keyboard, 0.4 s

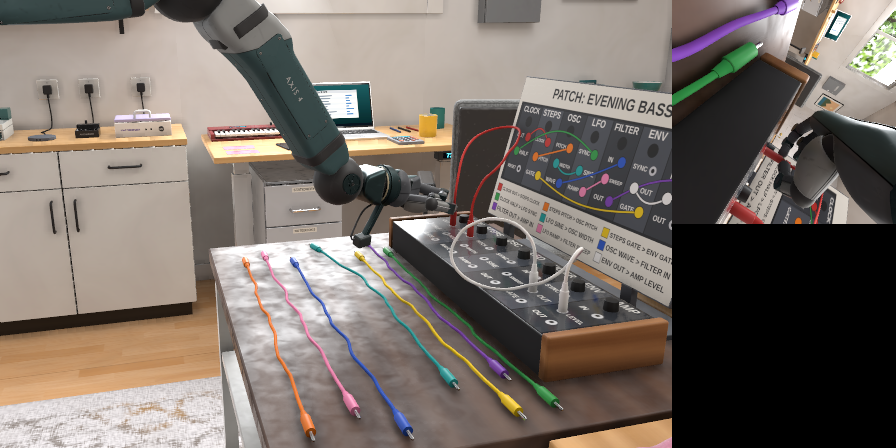R 204 291 1087, 95 29 -8, 8 0 100, 0, tips 13 35 106, 21 53 109, 6 44 70. Camera 1188, 0 28 96, 100 1 0

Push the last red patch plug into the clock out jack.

> r6 thumb 1 -4 2 index -1 7 2 middle 0 0 1
